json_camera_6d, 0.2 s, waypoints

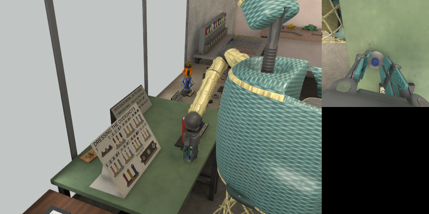R 164 271 1677, 0 88 48, -75 -32 58, 36. Base. Camera 1064, 0 -88 -47
{"arm": {"position": [0.164, 0.271, 1.677], "rotation": [-0.662, 0.358, -0.659, -0.750, -0.321, 0.579], "gripper": 0.036}, "base": [0.000, 0.000, 0.000]}

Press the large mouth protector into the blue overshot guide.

{"arm": {"position": [0.164, 0.271, 1.677], "rotation": [-0.665, 0.363, -0.653, -0.747, -0.319, 0.583], "gripper": 0.008}, "base": [0.000, 0.000, 0.000]}
